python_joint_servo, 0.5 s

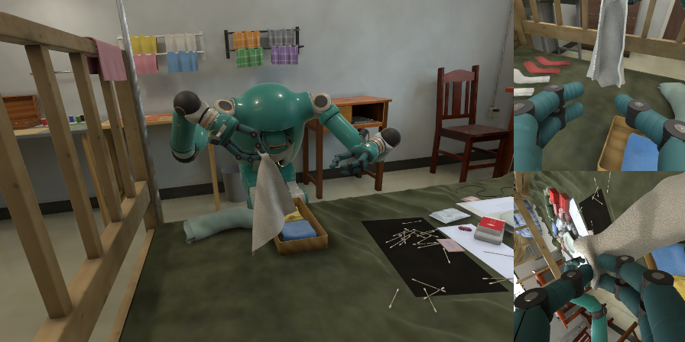R joints 94 55 -1 77 91 -96 153, 678 -201 384, 23 75 -62, -39 -51 -77, 2, tips 0 -13 146, 12 6 147, -12 5 147. L joints 73 39 -2 92 94 -67 43, 649 68 296, 26 -93 -24, -96 -27 0, 30, tips 0 24 145, 12 -23 146, -12 -23 146. Torso joints 171. Base. Camera 1448 -365 597, -93 19 -32, 22 97 -6
right.servo_j([1.644, 0.958, -0.025, 1.339, 1.593, -1.682, 2.666])
right.gripper.move(0.002)
right.move_thumb(0.000, -0.013, 0.146)
right.move_index(0.012, 0.006, 0.147)
right.move_middle(-0.012, 0.005, 0.147)
left.servo_j([1.273, 0.682, -0.028, 1.614, 1.649, -1.177, 0.759])
left.gripper.move(0.030)
left.move_thumb(0.000, 0.024, 0.145)
left.move_index(0.012, -0.023, 0.146)
left.move_middle(-0.012, -0.023, 0.146)
torso.move(0.171)
base.move(0.000, 0.000, 0.000)

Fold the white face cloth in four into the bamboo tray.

right.gripper.move(0.000)
right.move_thumb(0.000, 0.001, 0.141)
right.move_index(0.012, -0.005, 0.143)
right.move_middle(-0.012, -0.004, 0.143)
left.move_thumb(0.000, 0.024, 0.146)
